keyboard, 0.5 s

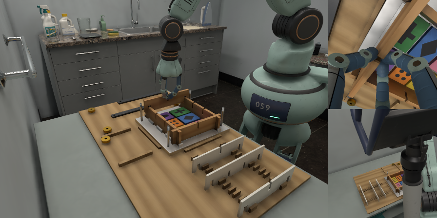R 15 340 765, -3 100 7, 56 7 -83, 5, tips 0 -15 147, 4 5 145, -8 5 144. Base. Camera 446, 0 46 89, 100 1 0

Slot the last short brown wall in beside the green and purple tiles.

> f3 q1 x5 thumb 0 1 -1 index 1 0 0
